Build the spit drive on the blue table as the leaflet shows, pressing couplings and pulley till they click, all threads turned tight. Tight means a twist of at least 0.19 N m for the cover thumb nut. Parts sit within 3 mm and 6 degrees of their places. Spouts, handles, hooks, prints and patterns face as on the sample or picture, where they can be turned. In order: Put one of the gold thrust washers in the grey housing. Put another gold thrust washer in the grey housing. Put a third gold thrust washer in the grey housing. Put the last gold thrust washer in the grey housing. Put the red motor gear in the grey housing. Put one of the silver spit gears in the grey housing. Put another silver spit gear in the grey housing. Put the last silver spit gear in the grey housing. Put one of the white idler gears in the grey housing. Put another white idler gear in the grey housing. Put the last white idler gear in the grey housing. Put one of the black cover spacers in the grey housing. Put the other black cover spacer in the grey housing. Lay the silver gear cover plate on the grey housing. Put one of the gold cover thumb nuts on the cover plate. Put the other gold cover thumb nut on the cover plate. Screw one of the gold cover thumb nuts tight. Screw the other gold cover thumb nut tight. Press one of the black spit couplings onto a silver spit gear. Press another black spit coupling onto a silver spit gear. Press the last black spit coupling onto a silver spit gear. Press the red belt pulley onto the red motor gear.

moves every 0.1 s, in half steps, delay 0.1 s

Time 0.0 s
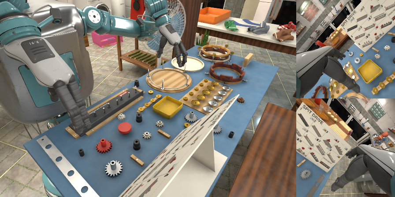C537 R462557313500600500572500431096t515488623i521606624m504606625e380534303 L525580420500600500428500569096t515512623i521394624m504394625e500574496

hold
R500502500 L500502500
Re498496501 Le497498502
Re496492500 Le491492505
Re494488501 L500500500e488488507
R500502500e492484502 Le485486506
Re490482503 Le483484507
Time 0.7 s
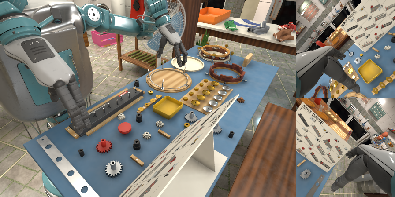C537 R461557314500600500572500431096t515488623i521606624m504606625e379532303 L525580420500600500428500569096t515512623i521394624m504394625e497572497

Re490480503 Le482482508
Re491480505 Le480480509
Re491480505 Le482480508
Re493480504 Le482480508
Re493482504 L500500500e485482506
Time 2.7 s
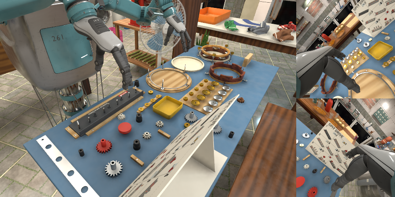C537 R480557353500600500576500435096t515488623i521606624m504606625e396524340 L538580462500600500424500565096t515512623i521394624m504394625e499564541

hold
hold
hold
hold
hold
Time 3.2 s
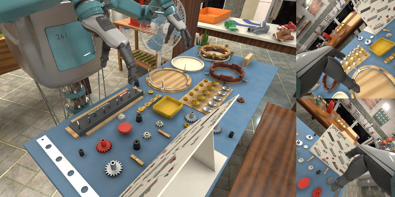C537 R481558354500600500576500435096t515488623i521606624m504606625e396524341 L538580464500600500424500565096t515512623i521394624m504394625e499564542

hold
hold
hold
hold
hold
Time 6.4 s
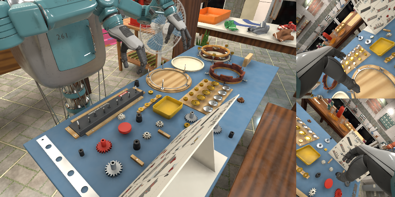C537 R490576390500600499581500441039t515518624i524572626m506574625e417531354 L538580465500600500424500565096t515512623i524395624m506394625e499564543

R516594560500494500500t500503500i500497500m500495500
R514598552502494499500t500503500e525550532
R510602542502494499500t500503499i500497499m500497499e517552530
R508606535500494500500t501513497i499493498m500493498e512556530
R506610527500494500500t500501500i500501500m501500500e506560527
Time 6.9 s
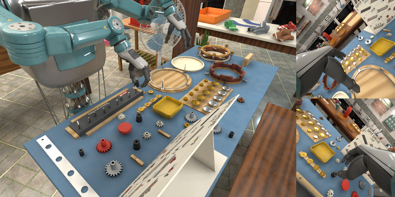C537 R494602404500600500584500445025t515527624i523566625m506568625e423545363 L538580465500600500424500565096t515512623i524395624m506394625e499564543

R505608520500494500500m500501501e502558524
R502596512i501504501m500503501e497550520
R500582504500496500500e495542516
R501558502e494530510
R500534500e497518506
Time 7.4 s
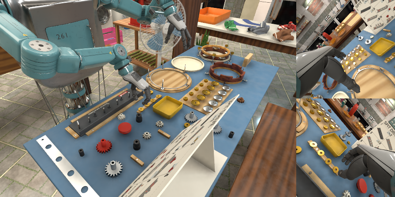C537 R494625407499600500586501449029t515525624i524569625m506569625e423558369 L538580465500600500424500565096t515512623i524395624m506394625e499564543

R500516500e497508502
Re498502501
hold
hold
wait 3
R500508500
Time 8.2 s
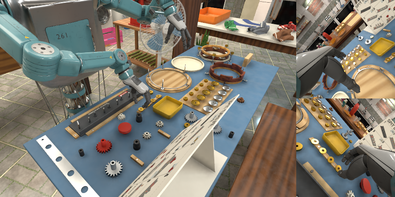C537 R494627407499600500586500449029t515525624i524569625m506569625e423559369 L538580465500600500424500565096t515512623i524395624m506394625e499564543

R502514499
R502520499
R499524498
R499526498
R500524500t500503500i500497500m500497500
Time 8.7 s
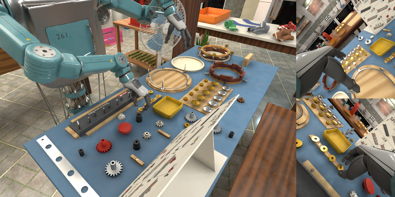C537 R494633406499600500586501449029t515525624i524569625m506569625e423562370 L538580465500600500424500565096t515512623i524395624m506394625e499564543

R501518502t500505500i500495500m500495500
R500512500t500505500i500494500m500495500
R500506500t500505500i500494500m500495500
Rt500499500i500499500m500495500
Rm500498500
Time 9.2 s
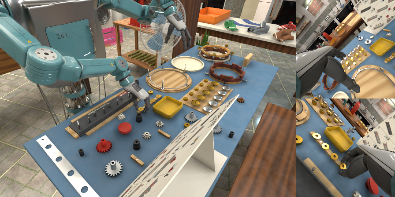C537 R494635406499600500586500449020t515529625i524564626m506563626e422563371 L538580465500600500424500565096t515512623i524395624m506394625e499564543

Rt501507498i499496499m500498499
Rt501514497i499493498m500497498
Rt501513497i499493498
Ri499492498m500496498
hold
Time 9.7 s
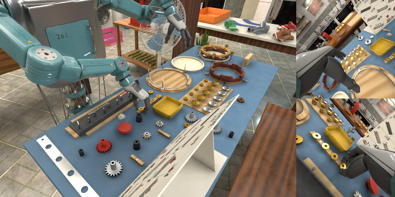C537 R494636406499600500586500449017t515530624i524563626m506562625e422563371 L538580465500600500424500565096t515512623i524395624m506394625e499564543

hold
R500484500500496500500t502512497 L493500492t500495501i500508501m500506500
R495466498502490499500 L486502483t500490501i500514501m500511500
R478450490502478499500i498491497e484462452 L479504471t500488501i500514500m500512500
R457446481500470500500t502513496e469452433 L471506461t500487500i500511500m500512500
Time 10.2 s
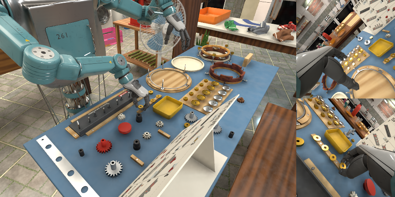C537 R493629406500600500590500456017t515530624i525563626m506561625e421559366 L536580462500600500424500565082t515503624i524408625m506404625e500565540

R437452474500464500500t502514496m500495498e450454425 L462512450t500488500i500512500m500512500
R424462472500460500500t502515495i498490497e436458424 L457516444t500488500i500513500m500512500
R418474469500460500500e426462427 L453522442t500487500i500512500m500512500
R415480468501460502500e420464435 L456530442t500489500i500512500m500512500
R414486466499460503500e414466441 L457536444t500490500i500505500m500512500
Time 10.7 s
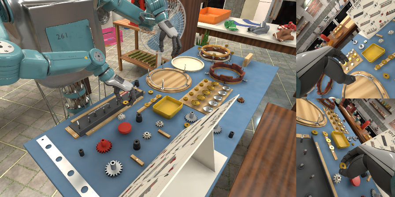C537 R473620398500600500599500489016t515531624i524563626m507561625e404548347 L525586447500600500424500565045t515484624i524426625m506422625e503572527

R414488466500460500500e411464449 L459538448t500491500i500505500m500505500
R412494467500460500500e411460456 L461544451t500497500m500505500
R414496466501460502500 L463548452t500497500
R414504466501460502500 L466556457t500496499i500503499m500503499
R417512467501462502500 L468560460t501485496i499508498m500507497
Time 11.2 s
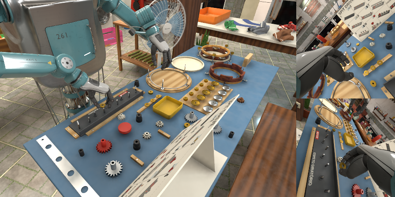C537 R451618389501600500597499526016t515531624i524563626m507561625e380539336 L515598434500600500424500565030t515476624i524431625m506431625e499581516

R433528476501466502500 L473564465t500498500i500501500m500501500
R455540482499472503500 L475568468t501492498i499503499m500504499
R478540490498484501500 L481572474t499507502i500495501m501497502
R494528497e497522502 L484574479
R500516500e497522502 L489572485m500497501
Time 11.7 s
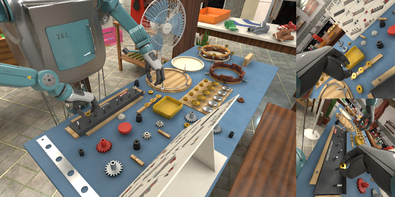C537 R440626385501600500590500544016t515531624i524563626m507561625e373538335 L509616427500600500424500565025t515473624i523432625m507433625e492589513

R500508500 L492568491
L495562496
L499552498
Rt503515496 L499538498
L500524500
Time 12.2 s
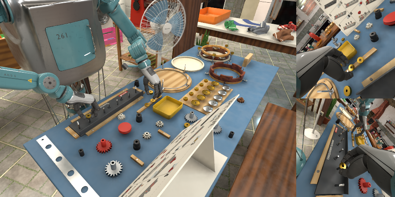C537 R440627385500600500590500544016t515531624i524563626m507561625e372540335 L508631425500600500424500565029t515475624i523431625m506432625e487592514

L500512500
hold
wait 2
R500502500 L503500498
R499502498 L508500493
R499502498 L509500492
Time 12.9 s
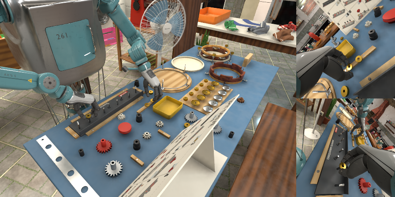C537 R440628385500600500590500544017t515531624i524563626m507561625e372540335 L508632425500600500424500565029t515475624i523431625m506432625e486593514

L509498492
L509498492
L508500491
L509500492
L509500492
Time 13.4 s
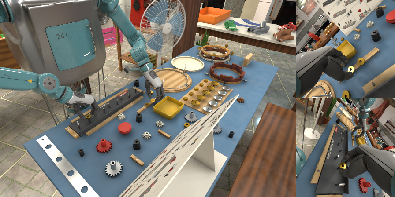C537 R440628385500600500590500544017t515531624i524563626m507561625e372540335 L510632423500600500424500565029t515475624i523431625m506432625e487593511

L509500492m500499500
L508500493
L503498498
L497496502m501499500
L492494507
